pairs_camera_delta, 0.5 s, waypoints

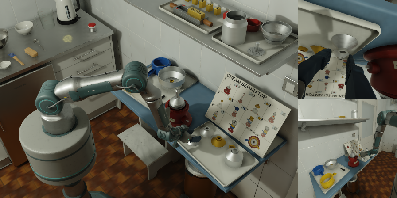R 237 187 1864, 59 7 80, -63 -59 51, 45. Base. Camera 1449, -4 -74 -67

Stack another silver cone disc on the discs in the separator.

position x=+6 y=+6 z=+9 rotation rx=+0.0 ry=+0.2 rz=+0.0 grip=-24 | base forward=+0 left=+0 turn_left=+0.0
